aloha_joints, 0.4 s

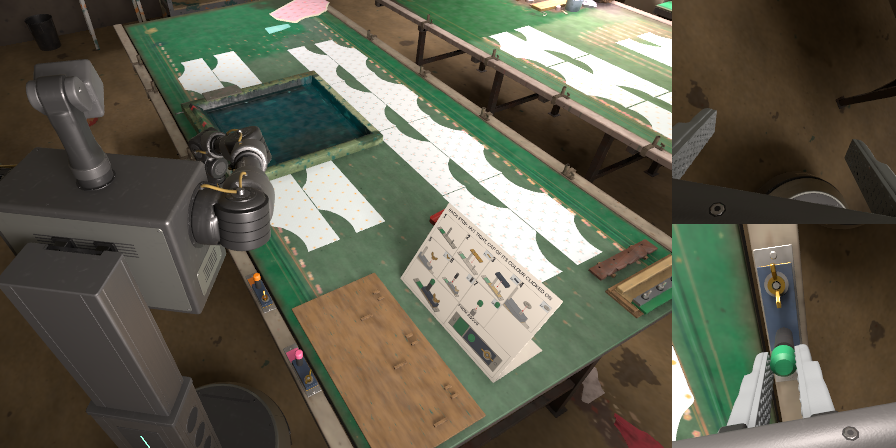R joints 76 -12 -110 49 -68 1 111, 550 21 865, 0 0 -100, -68 74 0, 20. L joints 56 79 -100 117 -17 -26 -71, 429 427 894, 50 -18 -85, 0 -98 20, 110. Torso joints 848. Base. Camera -552 -537 1960, 71 11 -70, 15 -99 -1
[0.983, 1.373, -1.741, 2.035, -0.301, -0.448, -1.245, 1.00, 1.335, -0.201, -1.928, 0.853, -1.189, 0.024, 1.930, 0.18, 0.848, 0.000, 0.000, 0.000]

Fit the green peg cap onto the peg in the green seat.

[0.983, 1.373, -1.741, 2.035, -0.302, -0.448, -1.245, 1.00, 1.326, -0.208, -1.935, 0.834, -1.181, 0.027, 1.920, 0.00, 0.848, 0.000, 0.000, 0.000]
